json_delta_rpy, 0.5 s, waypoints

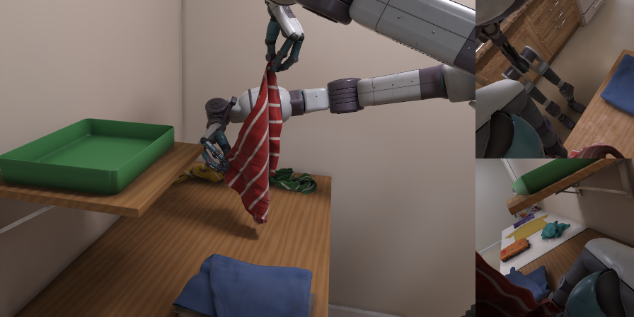R 758 -189 224, -67 48 -56, 59 81 -1, 0, tips 20 47 154, 30 63 155, 6 61 154. L 629 -199 533, 24 -11 -97, 87 -43 26, 0, tips 19 -47 153, 30 -61 154, 6 -61 154. Base. Camera 468 974 669, 20 -92 -33, -97 -23 4

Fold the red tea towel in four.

{"right": {"position": {"x": 40.6, "y": -41.8, "z": 50.0}, "rotation": {"roll": -5.5, "pitch": -7.0, "yaw": -7.7}, "grip": 0.01, "thumb": {"thumb_x": 2.6, "thumb_y": 18.8, "thumb_z": -6.4}, "index": {"index_x": -0.8, "index_y": -12.2, "index_z": -4.4}, "middle": {"middle_x": 0.8, "middle_y": -3.9, "middle_z": -2.1}}, "left": {"position": {"x": -36.0, "y": 22.4, "z": -40.0}, "rotation": {"roll": -1.5, "pitch": -2.6, "yaw": -1.9}, "thumb": {"thumb_x": 3.8, "thumb_y": -16.5, "thumb_z": -5.4}, "index": {"index_x": -0.8, "index_y": 9.9, "index_z": -4.3}, "middle": {"middle_x": 0.5, "middle_y": 5.3, "middle_z": -2.9}}, "base": {"forward": 0.0, "left": -0.8, "turn_left": 0.0}}
